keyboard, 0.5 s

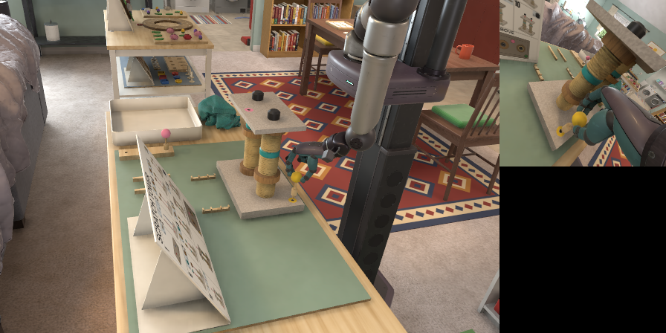R 188 641 1046, -17 98 13, -78 -22 58, 26, tips 14 24 124, 24 65 126, 6 66 125, -10 43 56, -22 42 51. Base. Camera 773, 4 51 86, 100 -8 0

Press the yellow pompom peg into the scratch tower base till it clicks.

> f7 s1 x15
